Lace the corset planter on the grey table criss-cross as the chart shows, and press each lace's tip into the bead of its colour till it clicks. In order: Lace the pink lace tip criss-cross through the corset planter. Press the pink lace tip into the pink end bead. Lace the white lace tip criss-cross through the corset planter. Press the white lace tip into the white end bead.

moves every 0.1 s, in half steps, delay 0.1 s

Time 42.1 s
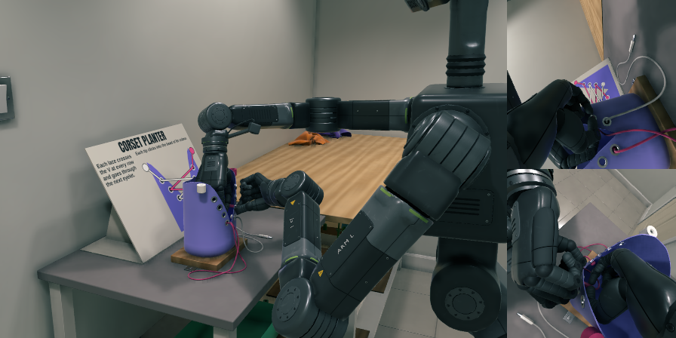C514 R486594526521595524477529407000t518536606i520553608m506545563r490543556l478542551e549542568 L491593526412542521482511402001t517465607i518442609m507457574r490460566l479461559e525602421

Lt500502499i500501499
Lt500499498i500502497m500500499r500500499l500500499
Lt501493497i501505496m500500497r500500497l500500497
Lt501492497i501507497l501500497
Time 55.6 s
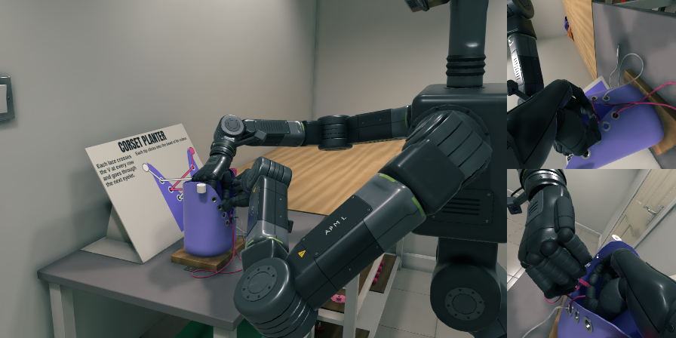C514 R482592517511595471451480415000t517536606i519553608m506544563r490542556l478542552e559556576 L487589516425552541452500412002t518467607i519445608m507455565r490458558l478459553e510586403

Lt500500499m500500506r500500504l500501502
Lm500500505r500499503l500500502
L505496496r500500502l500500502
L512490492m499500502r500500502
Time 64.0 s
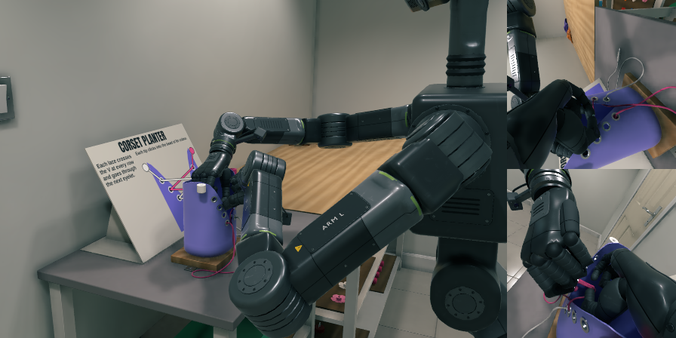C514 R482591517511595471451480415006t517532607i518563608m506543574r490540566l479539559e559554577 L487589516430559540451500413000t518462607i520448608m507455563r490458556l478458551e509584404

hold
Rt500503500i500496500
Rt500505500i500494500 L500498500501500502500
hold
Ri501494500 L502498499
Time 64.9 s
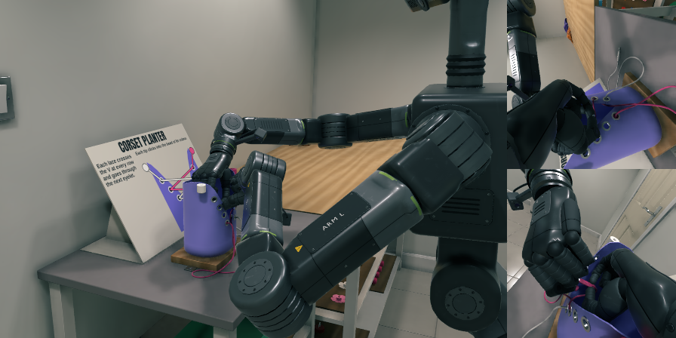C514 R482591517511595471451480415000t517533606i519553608m506543574r490540566l479539559e559555577 L487589516429558540451500413000t518462607i520448608m507455563r490458556l478458551e509584404

Rt501506498i501496497m500500497r500500497l501500497
hold
Rm500500497r500500497l501501497
Rt500504499m500500497r500500497
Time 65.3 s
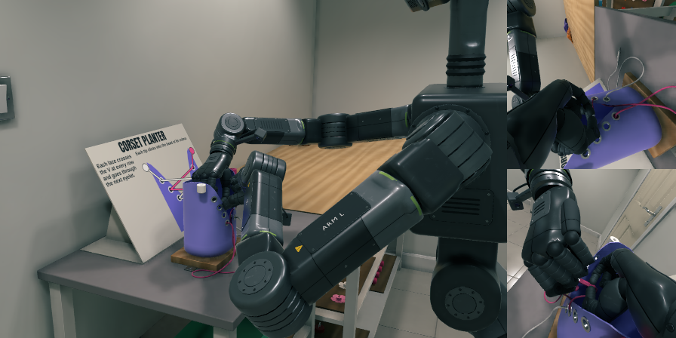C514 R482591517511595471451480415000t518535606i519553607m506543572r490540564l479539557e559555577 L487589516429558540451500413000t518462607i520448608m507455563r490458556l478458551e509584404

Rm500500497r500500497l500500498
Rm500500497r500500497l500500498
Lt501497498i500503498
Ri501495498m500500497r500501497l500501498 Lt500501500i500501500
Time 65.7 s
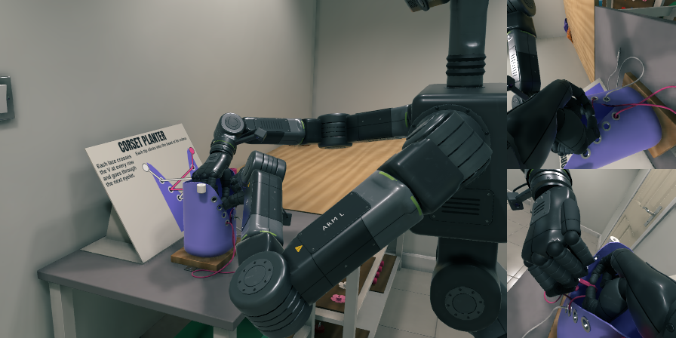C514 R482591517511595471451480415000t518536606i519553607m506544568r491540560l479540554e559555577 L487589516429558540451500413000t518462607i520448608m507455563r490458556l478458551e509584404

Li500499500
Rt500505498m500500497l500501498 Lt500502500i500498500
Rm500501498r499501499 Lt500503500i500497500
Lt500503500i500497500
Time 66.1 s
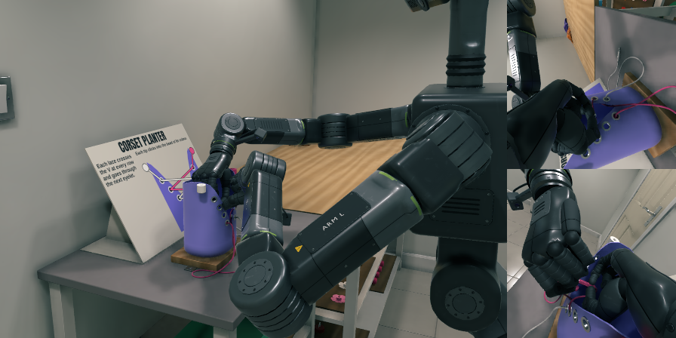C514 R482591517511595471451480415000t517535606i520552608m506544565r491541557l479541552e559555577 L487589516429558540451500413000t518463607i520447609m507455563r490458556l478458551e509584404

Lt500507500i499491500m500501504r500500503l500501503
Rt501505498i500495497m500501499r500501499 Lt500504500m500502507r500501504
Rt501503499i500496498r500502499 Lt500502500i499495499m500502507r501503504l501502506
Ri500497498m500500502r500501501l500500501 Li499499499m500500506r500501505l501501503
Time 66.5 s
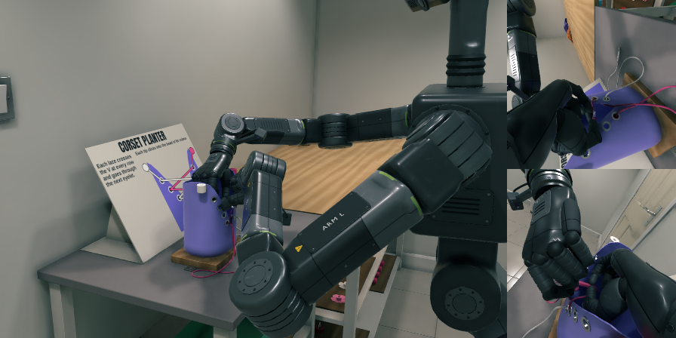C514 R482591517511595471451480415000t517536606i520552608m506545563r490542557l478541551e559555577 L487589516429558540451500413007t518469606i519439609m507457567r490458559l478459553e509584404

Rm500499503r500500502l500499502 L505494496m500499504r500500504l500500503
Rm500499504r500499503 L511490490m500499503r500499503l500500502
Rl501499502 L519482483r500500502
L529476475r500500502
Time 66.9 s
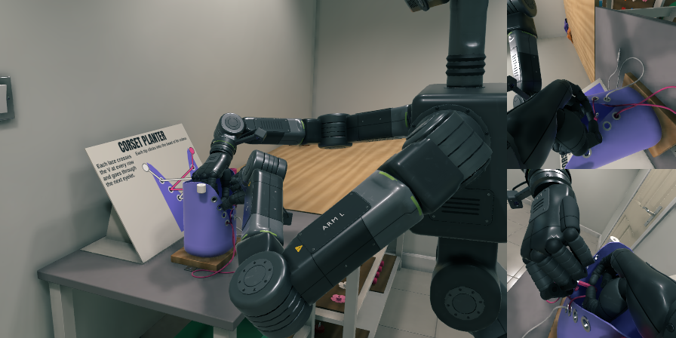C514 R482591517511595471451480415000t517536606i519552608m506544566r490542558l478541553e559555577 L488588515429558540451500413007t518469607i518437608m507456573r490459564l478460557e509584403

L529474473l501500501
L522478479
L513488489r500500501
L507494495l500501501
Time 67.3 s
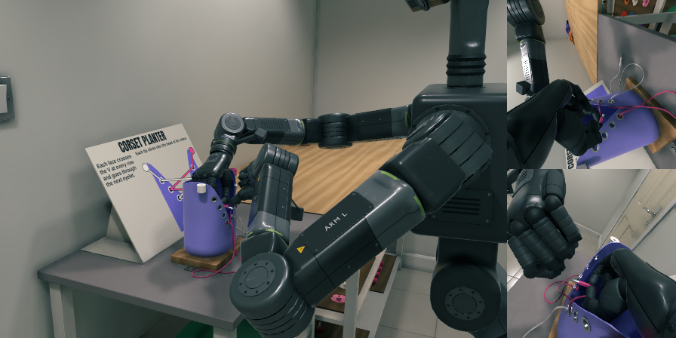C514 R482591517511595471451480415000t517536606i519552608m506544567r490542560l479540554e559555577 L493584510429558540451500413007t518469606i518437608m507456574r490459565l479460559e509583400

hold
hold
R500496500500504500500 L502498499497502503500
R499496503497508499500 L499500498496504508500
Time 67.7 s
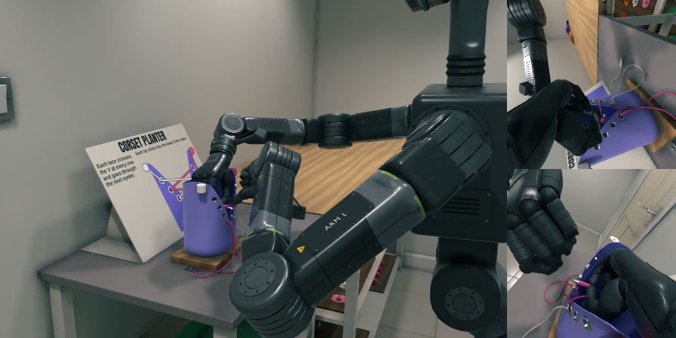C514 R482591517511595471451480415000t517536606i519552608m506544567r490542560l479540554e559555577 L493583510429558540451500413007t518469606i518437608m507456574r490460566l479461560e509583400

R496496508495516498500 L497500499492508513500
R495496510492522496500 L497502497488512519500
R493494511492530494500 L494500496485516524500
R491494512492532494500 L494504494484518527500
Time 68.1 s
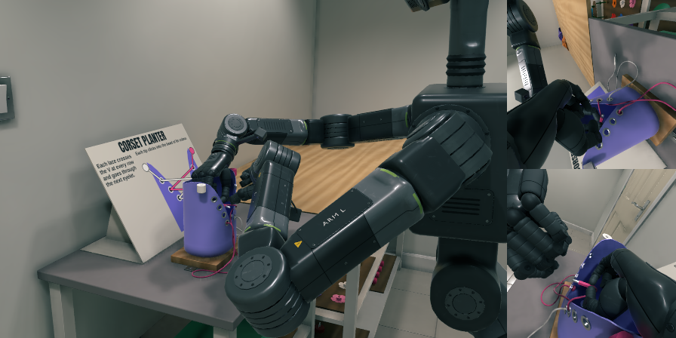C514 R481591518509594467443478421000t517536606i519552608m506544567r490542560l479540554e561555579 L493583510426554540447491416007t518469606i518437608m507456574r490460566l479461560e507580399

R491494512490534495500 L494502494483518529500
R491492505491534499500e523496524 L494504494482518528500
R490494501495534504500e523492524 L494502494482518528500
R489496498496530508500e519492519 L491504493483518529500
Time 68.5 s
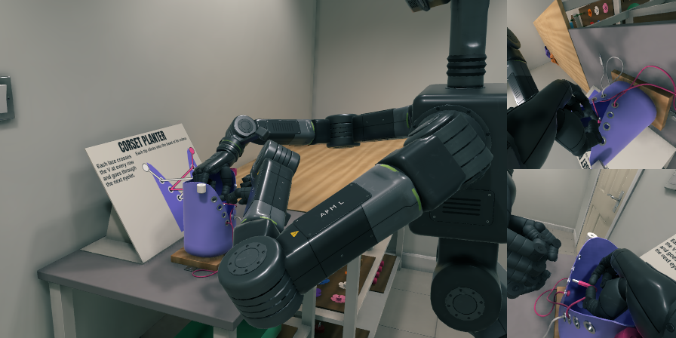C514 R478589519502592460424475440000t517536606i519552608m506544567r490542560l479540554e565556583 L491584508422543545440468426007t518469606i518437608m507456574r490460566l479461560e505576398

R490496495496524508500i501496498e515494514 L492504494483518529500
R494496496496518508500t501504498m500500499r500500499l500501499e512494510 L492504494482518528500
R499496496498512505500t501505498i501495497 L492504494480518528500
R501496496499508504500t500504499i500496498 L491502493481518530500
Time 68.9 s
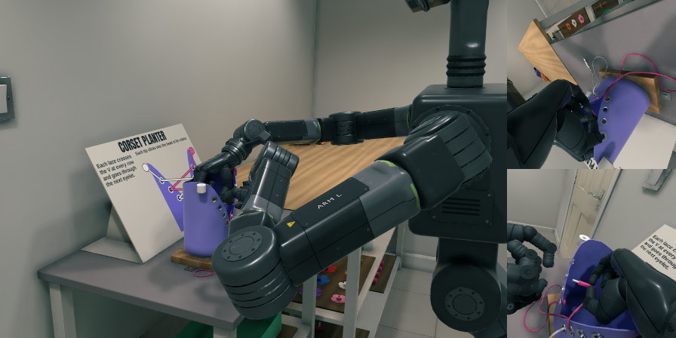C514 R476589518492591459417471452000t517536606i519552608m506544567r490542559l479540554e568554586 L489585507420534549440450438007t518469606i518437608m507456574r490460566l479461560e503571397

R504498492t500503499i500497498 L493502492483518529500
R507498489m500500501l500500501 L493502492484518527500
R510498486r500500501l500499501 L494502494485516524500
R512498485 L494502496487514522500
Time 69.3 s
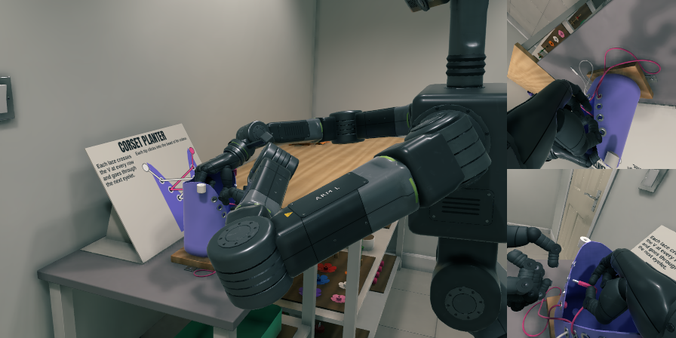C514 R476589517488590459416469455000t517536606i519552608m507544566r490542559l478541554e569553587 L487586506421523557446429455007t518469606i518437608m507456574r490460566l479461560e501567396

R510500486 L494500496490512519500
R507500489 L494500496491508516500
L497500497493506511500
L499500498496504506500
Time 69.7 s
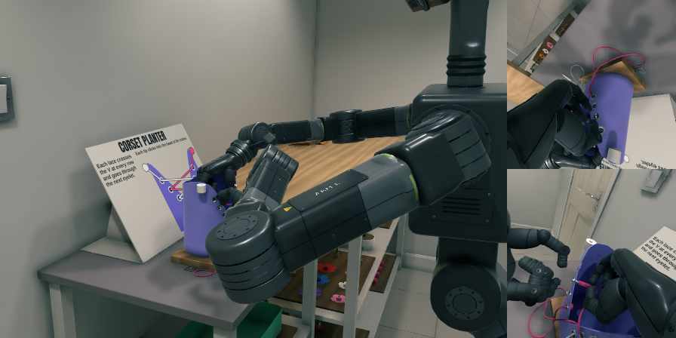C514 R478589515489590459416469455000t517536606i519552608m507544567r490542560l478540554e569553587 L485586506423518561453420464007t518469606i518437608m507456574r490460566l479461560e500565395

hold
L502498499
hold
Rt501504498i501496498
Ri501495497m500500499r500500499l501501499
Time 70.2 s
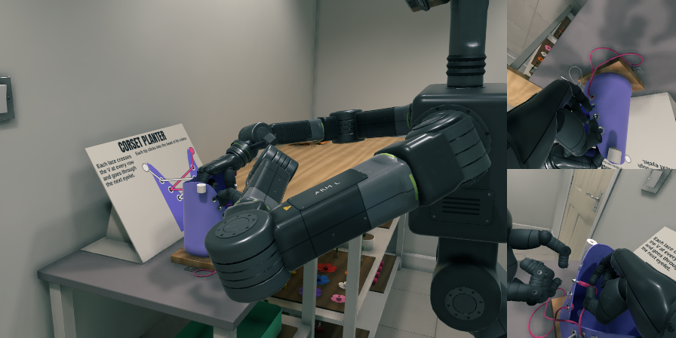C514 R478589515488590459416469455000t517536606i519552608m507544567r490542560l478540554e569553587 L485586506423518562453418466007t518469606i518437608m507456574r490460566l479461560e500565395

Rt501505498m500500498r500501498 L503498501
R501498497l500501498 L501500504
R502496495m500501498r500501498 L498506507501500502500
R506498492m500501498r499501498l500501498 L495510510503500503500
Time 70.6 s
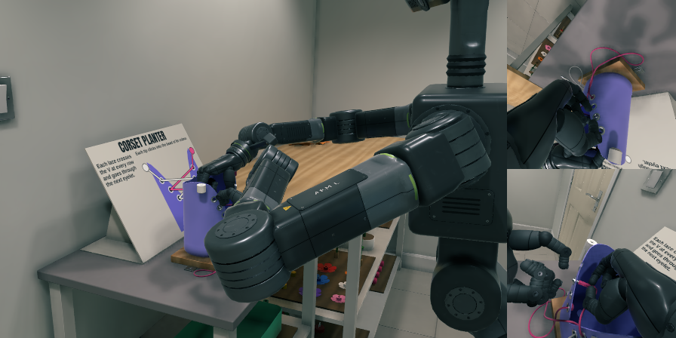C514 R478589514488590459416469455000t517536606i519552608m507544565r490542558l479541553e569553587 L485586506423518562453418466007t518469606i518437608m507456574r490460566l479461560e500565395

R507498491 L494510513
R507498491 L494506513
L495502510
L498498507
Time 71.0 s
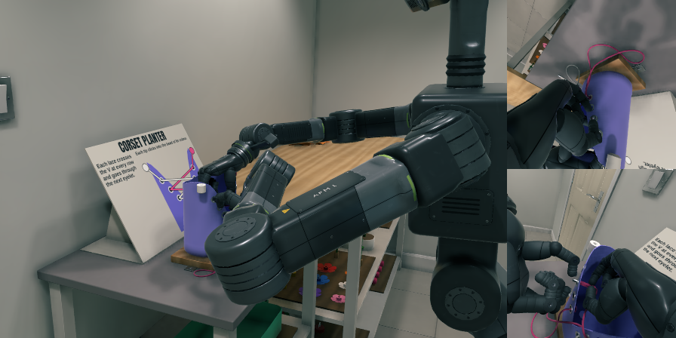C514 R478589513488590459416469455000t517536606i519552608m507545563r489543556l478542551e569553587 L483588509423516562454418464007t518469606i518437608m507456574r490460566l479461560e500567397

hold
hold
Lt500497500i500503500
Lt500495500i500505500
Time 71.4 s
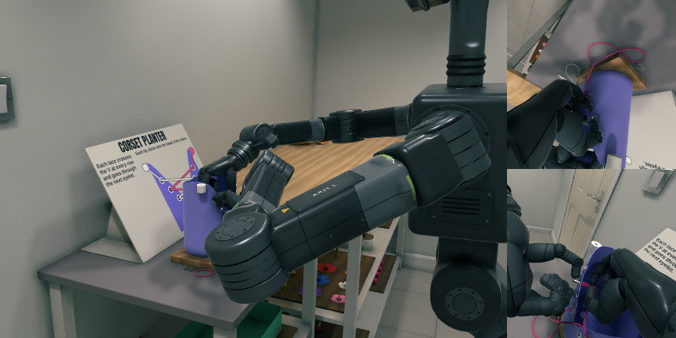C514 R479589513489590459416469455000t517536607i519552608m507545563r489543556l478542551e569553587 L483588509423516562454418464007t518469607i518438608m507456574r490460566l479461560e500567398

hold
Lt500497500i501505500
Lt500499500i501505500
Lt500504500i501505500
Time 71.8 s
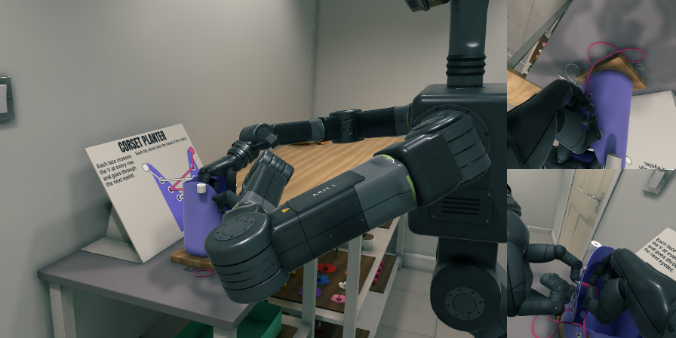C514 R479589513489590459416469455000t517536607i519552608m507545563r489543556l478542551e569553587 L483588509423516562454418464000t517464607i519443608m507456574r490460566l479461560e500567398

Li500505500
Lt500498499i500502499r500500499l500500499
Lt501493497i501503497m500500498r500500497l501499498
Lt501490496i501505496m500500497l501500497
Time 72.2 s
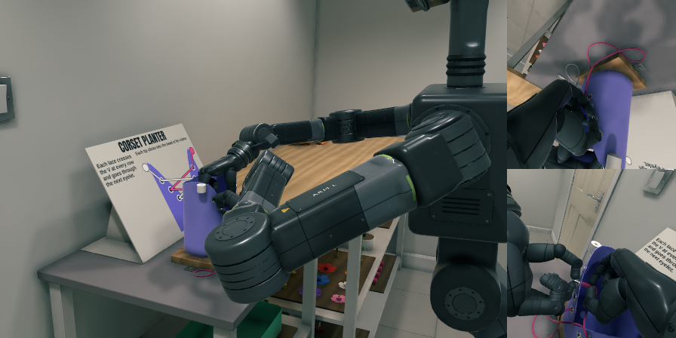C514 R479589513489590459416469455000t517536607i519552608m507545563r489543556l478542551e569553587 L483588509423516562454418464000t518466606i519448607m507456574r490460566l478461559e500567398

Lt501494497i501504497m500500497r500500497l501499497
Li501505498m500500497r500500497
Lt500497499i500503499m500500497r500500497l500500498
Lt500498499i500502499m500500497r500500497l500500498
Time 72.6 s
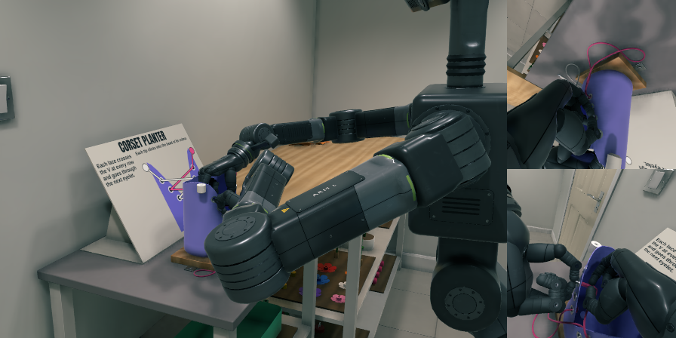C514 R479589513489590459416469455000t517536607i519552608m507545563r489543556l478542551e569553587 L483588509423516562454418464000t518463606i520448607m507456570r490460562l479460556e500567398

Lm500500497r500500497l500500498
Lt500497499i500503499m500500497r500499498l500499498
Ri501496497 Lt500496499
Rt501502499i500501499m500499504r501498503l500500502 Lm500499498r500499499l500499499
Rt500498500i499507500m500497506r501498507l501497505 Li501504498r500499499
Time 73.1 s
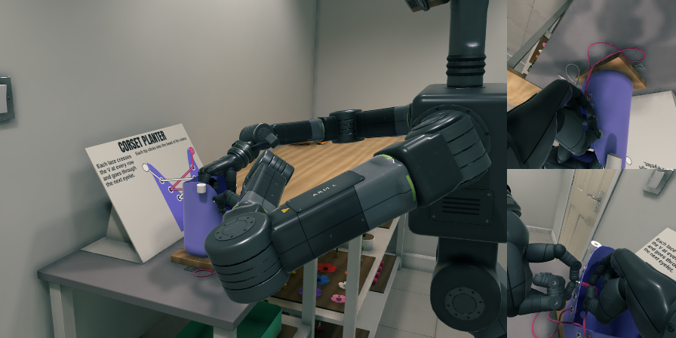C514 R479589513489590459416469455000t517536607i519552608m507545563r489543556l478542551e569553587 L483588509423516562454418464000t517464606i519448607m507456566r490459559l479459553e500567398

Rt501497501i499508500m500499506r500498508l501497507 Lt501495498
Rt500496500i499507500 Lr499499499l500500499
Rm500500502r500499503l500500504 Li501505497m500500499
Rt500499500m500500502r500500502l500500502 Lr500499499
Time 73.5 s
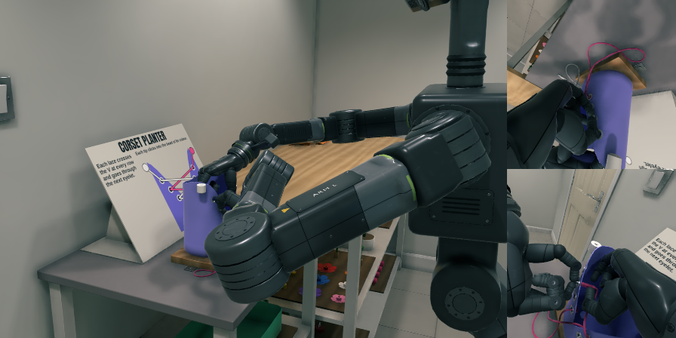C514 R479589513489590459416469455004t518533607i518561608m507543570r490540565l479539558e569553587 L483588509423516562454418464000t517463606i520448608m507455564r490458557l478459552e500567398

Rm500500502r500500501 Lt501496499i501504498
R501492502t500499500i500501500m500500502 L503498497i500504498
R499482504m500500502 L507498491m500500501l501500501
R499476509504496499500m500500502 L513500478r500500501
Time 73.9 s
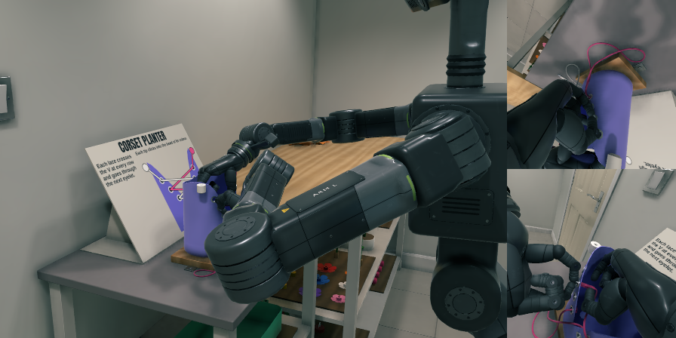C514 R479588513489590459416469455005t517532607i518562608m507543572r490540566l479539560e569553587 L483588509423516562454418464000t517463607i519448608m507455564r490457557l478459552e500567398

R500478511509488495500 L520500467
R503482508514480493500 L529502458504498499500
R505486507520474491500 L540506452508496499500
R508488506524472489500 L546514456516492497500
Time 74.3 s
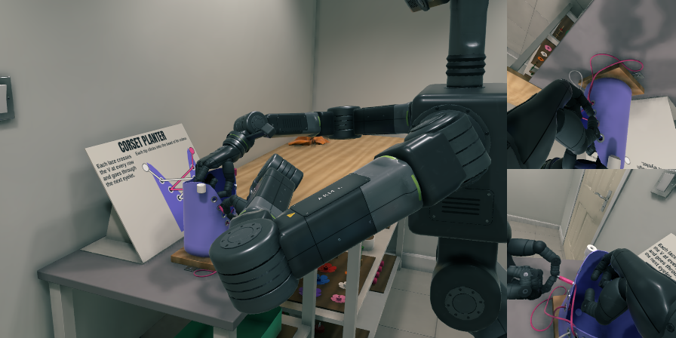C514 R478585515494593463419474447006t517532606i518562608m507543574r490540566l479539560e567550586 L487589503423516562454419464000t518463607i519448608m507455564r490457558l479459553e502567392

R509488507523470487500 L551520469524488491500
R509488507523470487500 L548522481530486489500
R509488507523470487500 L550524484535484490500
R509490507523470487500 L548524485533484490500
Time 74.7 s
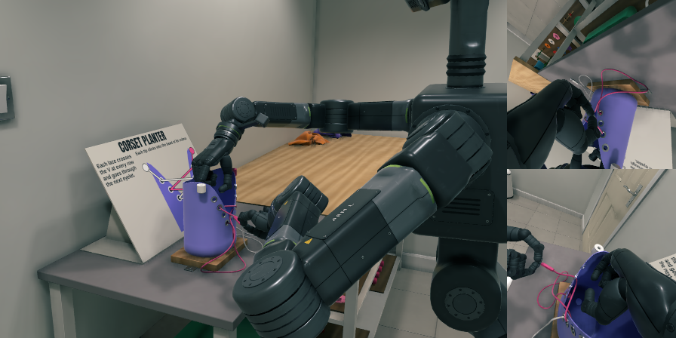C514 R480583517509598481432492427006t517532606i518562608m507543574r490540566l479539560e560545581 L497593496418510557454430446000t518463607i519448608m507455564r490457558l479459553e511574383

R509490507523470487500e464466464 L552526484532484489500t501496497i501504497
R509490507524472489500e466464465 L550524484533484490500
R511490507524472489500 L550526486535482490500
R511492507522472490500 L549522489533482490500i501505497r500500499l500500499
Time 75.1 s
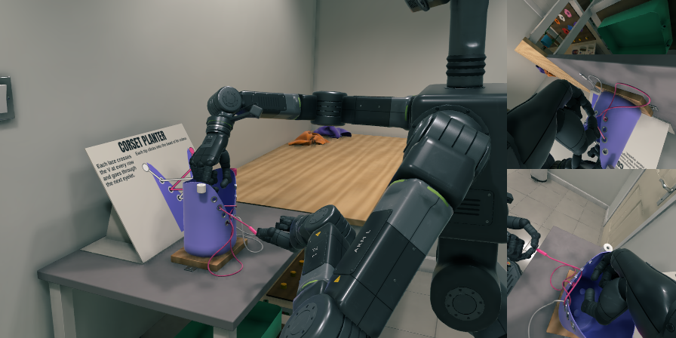C514 R482582519519598498447508416006t517532606i518562608m507543574r490540566l479539560e554539574 L505598493413505550456446428000t518463607i519448608m507455564r490457558l479459553e525586377

R508492506522474490500 L546518492532482489500t500494497m500500499
R508492506520476491500 L528504507527482486500t500493497i501506497r499500498l500499499
R508492506518478491500 L506482534523480481500t500494497i501505497
R508494506516480490500 L485460559517478477500t501495498
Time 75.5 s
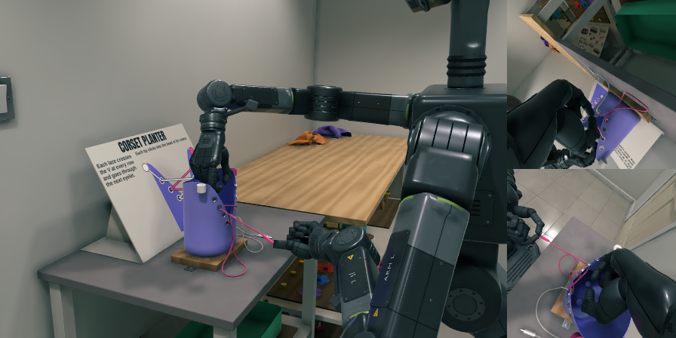C514 R484580521524595518466526410006t517532606i518562608m507543574r490540566l479539560e548534567 L513601492407503538463470412000t517463607i519449608m507455564r490457557l478458551e543598376

R506496504514482493500 L474450571514478474500t501496498i501504498
R506494504513484493500 L469446573511478473500m500500501r500500501l500501501
R506496504513484493500 L471448572511480473500
R506496504511488494500 L475450566510482475500
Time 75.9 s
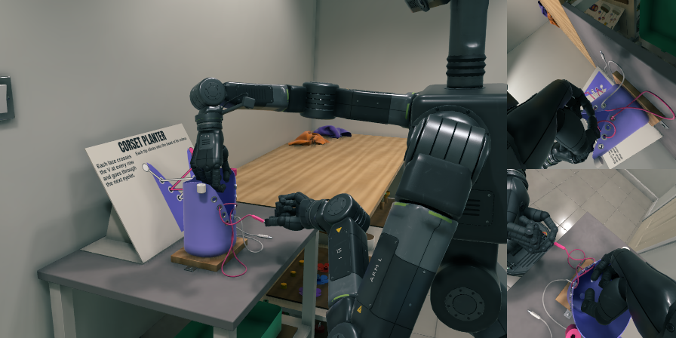C514 R485579523527591531480536409006t517532606i518562608m507543574r490540566l479539560e545532561 L507592505405518524474485405000t518463607i520449608m507455564r489457557l478459552e542608398

R507496502509488497500 L477454559509484478500
R507494502508490497500 L480460550508484480500
R504496501508492497500 L484466544508486482500e489492582
R503496501506496498500 L486472537508490487500e480484562
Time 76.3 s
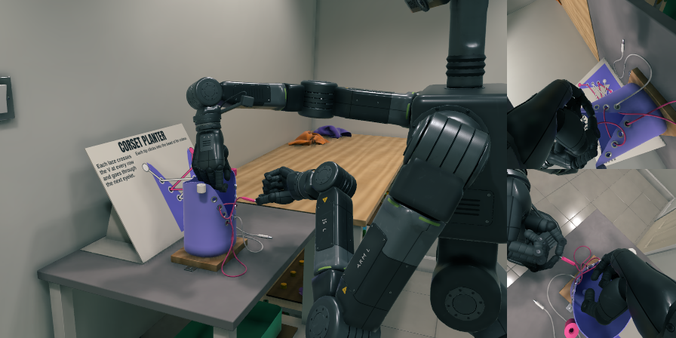C514 R486579524526588538488543410006t517532606i518562608m507543574r490540566l479539560e543530558 L502584517406532514484495401000t518463607i520449608m507455564r490457557l478459552e539610422

R502496499504496499500 L487476528505492490500e474482545
R504498499 L490482520504494492500e480486535
L495486515502496495500e490490525
L499490509503498497500
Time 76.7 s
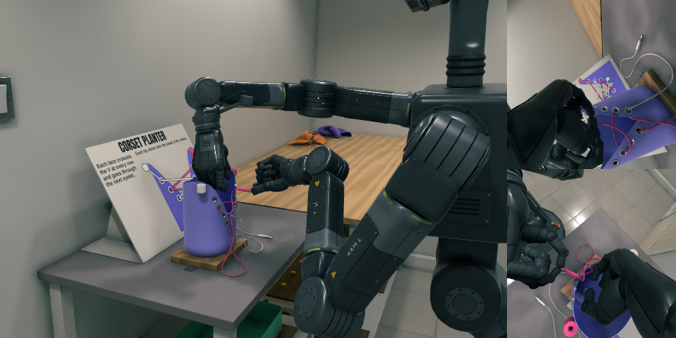C514 R486579524526587541491545411006t517532606i518562608m507543574r490540566l479539560e543530556 L500581522408538510489499401000t518463607i520449608m507455564r490457557l478459552e535607433

R502498499
hold
hold
hold
L497498499e488494496
